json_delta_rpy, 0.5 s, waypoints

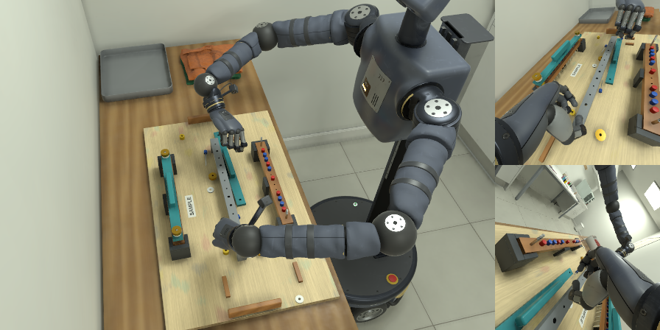R 526 -42 115, 9 41 -91, -52 80 30, 9, tips 17 30 107, 18 65 108, 7 44 74, -10 40 66, -22 39 59. L 571 256 103, -37 -23 -90, -68 73 9, 9, tips 17 -30 107, 18 -64 108, 6 -43 74, -10 -40 66, -21 -40 59. Base. Camera 721 911 1143, -16 -65 -75, -97 23 1

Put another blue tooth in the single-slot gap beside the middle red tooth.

{"right": {"position": {"x": 45.7, "y": -75.9, "z": -20.3}, "rotation": {"roll": -17.6, "pitch": 11.7, "yaw": -26.4}, "thumb": {"thumb_x": 0.0, "thumb_y": -0.2, "thumb_z": 0.0}, "index": {"index_x": 0.0, "index_y": 0.1, "index_z": 0.0}, "middle": {"middle_x": 0.0, "middle_y": -0.1, "middle_z": -0.5}, "ring": {"ring_x": 0.0, "ring_y": 0.0, "ring_z": 0.1}, "little": {"little_x": -0.2, "little_y": 0.1, "little_z": -0.3}}, "left": {"position": {"x": -0.2, "y": -0.2, "z": 0.0}, "thumb": {"thumb_x": 0.0, "thumb_y": -0.1, "thumb_z": 0.0}, "index": {"index_x": 0.0, "index_y": 0.3, "index_z": -0.1}, "middle": {"middle_x": -0.3, "middle_y": 0.0, "middle_z": 0.1}, "ring": {"ring_x": 0.0, "ring_y": 0.1, "ring_z": 0.0}, "little": {"little_x": 0.2, "little_y": 0.0, "little_z": 0.1}}}
